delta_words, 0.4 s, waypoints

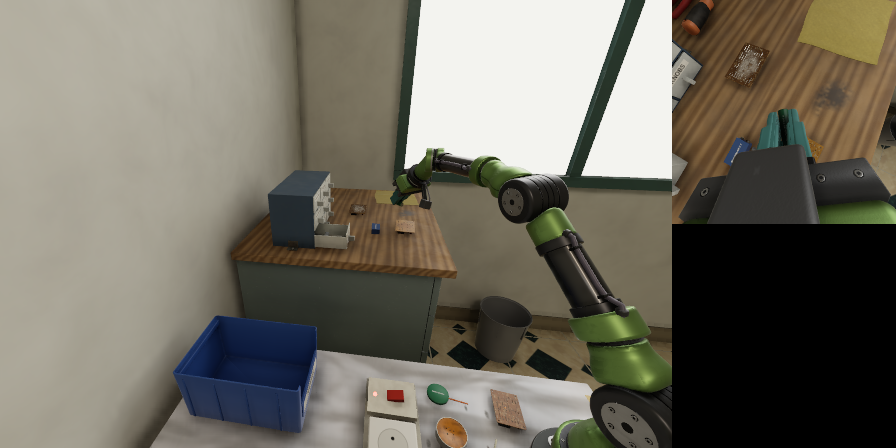R 202 316 886, -26 73 64, 91 -4 42, 12. Camera 405, 0 42 91, 100 0 0

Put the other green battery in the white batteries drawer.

R left 114 up 13 near 76 ccw 27 tipright 6 close 12
